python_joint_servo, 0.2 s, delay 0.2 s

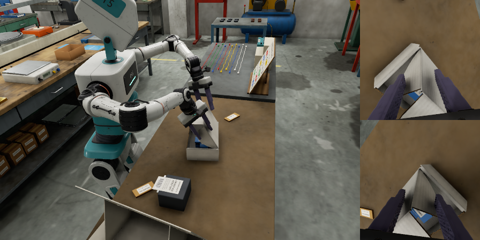R joints 104 42 -108 114 -100 57 -47, 497 -100 966, 35 26 -90, -75 -49 -44, 58. L joints 98 44 -98 110 -95 66 -54, 502 114 975, 28 -25 -93, 79 -48 37, 58. Torso joints 380. Base. Camera 544 -1125 1700, -13 83 -54, 99 12 -5
right.servo_j([1.820, 0.741, -1.889, 1.997, -1.749, 0.992, -0.828])
right.gripper.move(0.058)
left.servo_j([1.708, 0.765, -1.710, 1.912, -1.659, 1.145, -0.948])
left.gripper.move(0.058)
torso.move(0.380)
base.move(0.000, 0.000, 0.000)

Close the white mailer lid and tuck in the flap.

right.servo_j([1.739, 0.785, -1.953, 2.185, -2.183, 0.967, -0.545])
left.servo_j([1.652, 0.836, -1.772, 2.126, -1.995, 1.062, -0.729])
